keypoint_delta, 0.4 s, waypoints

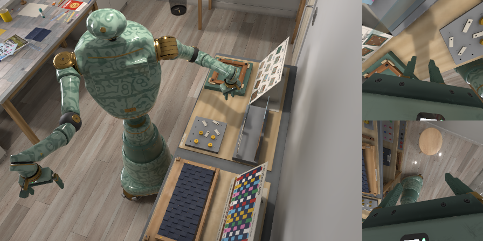R -612 1107 541, 1 100 1, -98 1 -19, 110. L 206 1324 1203, 3 99 11, -91 7 -40, 32. Base. Camera 1510, -5 79 62, 100 6 0

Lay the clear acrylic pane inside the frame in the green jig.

R500501499 L506497499501500502503500498 B500500500
